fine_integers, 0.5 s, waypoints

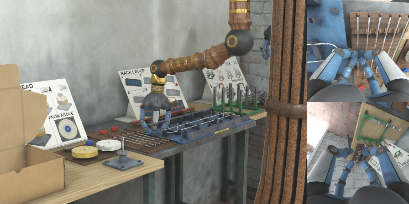R 501 -376 1128, 31 -10 -95, 93 -19 32, 44, tips 0 -32 179, 31 0 178, 0 31 178, -31 0 178. L 378 432 840, -4 13 -99, -89 45 10, 6, tips 0 13 175, 12 0 173, 0 -12 174, -11 0 173. Base. Camera -1326 1398 1353, 85 -48 -19, -49 -87 0
50138,-37604,112833,22172,17953,2577,4360,0,-3203,17908,3118,2,17848,2,3117,17847,-3117,3,17847,37806,43183,83958,-16211,26438,2110,555,0,1292,17480,1151,-14,17318,-12,-1223,17360,-1095,-3,17328,0,0,0

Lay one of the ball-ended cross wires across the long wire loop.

50114,-37630,112835,22250,17865,2647,4353,0,-3184,17866,3146,2,17879,2,3148,17880,-3147,3,17880,37832,43108,82684,-16205,26431,2085,2342,0,2181,18013,2221,49,18039,32,-2210,18056,-2321,-79,18042,-37,-26,0
